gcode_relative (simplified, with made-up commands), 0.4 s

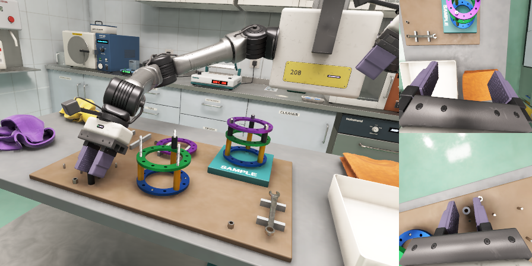R 683 -443 48, 61 -6 -79, -11 -99 0, 30. L 435 65 295, -7 -44 -89, -98 19 -1, 94. Camera 1055 -87 317, -89 -29 -34, -34 94 8

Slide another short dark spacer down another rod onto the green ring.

T1 G91 G1 X-0.3 Y-0.6 Z-7.5
